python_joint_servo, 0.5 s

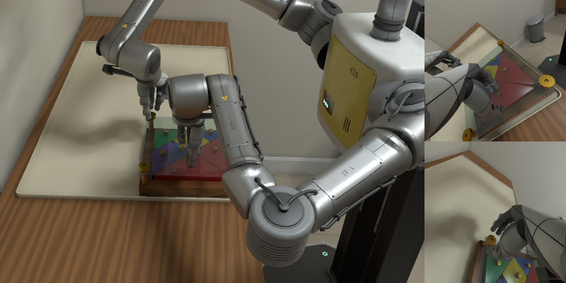R joints 106 47 -112 89 -72 100 -11, 557 -213 103, -1 -1 -100, -45 -89 1, 37, tips 14 24 134, 26 77 135, 7 77 135, -11 44 71. L joints 70 42 -56 124 93 -73 -13, 486 -4 95, 3 11 -99, 25 96 11, 38, tips 14 -24 135, 26 -77 135, 7 -77 136, -11 -43 71. Torso joints 626. Base. Camera 714 936 810, -23 -79 -57, -97 24 6
right.servo_j([1.854, 0.812, -1.950, 1.545, -1.256, 1.752, -0.194])
right.gripper.move(0.037)
right.move_thumb(0.014, 0.024, 0.134)
right.move_index(0.026, 0.077, 0.135)
right.move_middle(0.007, 0.077, 0.135)
right.move_ring(-0.011, 0.044, 0.071)
left.servo_j([1.214, 0.741, -0.979, 2.159, 1.623, -1.282, -0.230])
left.gripper.move(0.038)
left.move_thumb(0.014, -0.024, 0.135)
left.move_index(0.026, -0.077, 0.135)
left.move_middle(0.007, -0.077, 0.136)
left.move_ring(-0.011, -0.043, 0.071)
torso.move(0.626)
base.move(0.000, 0.000, 0.000)

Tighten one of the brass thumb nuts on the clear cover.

right.servo_j([1.837, 0.803, -1.953, 1.537, -1.265, 1.740, -0.191])
right.gripper.move(0.006)
right.move_thumb(0.017, 0.050, 0.128)
right.move_index(0.025, 0.061, 0.132)
right.move_middle(0.006, 0.062, 0.132)
right.move_ring(-0.011, 0.044, 0.069)
left.servo_j([1.202, 0.734, -0.993, 2.152, 1.605, -1.276, -0.237])
left.move_index(0.025, -0.078, 0.135)
left.move_middle(0.007, -0.078, 0.136)
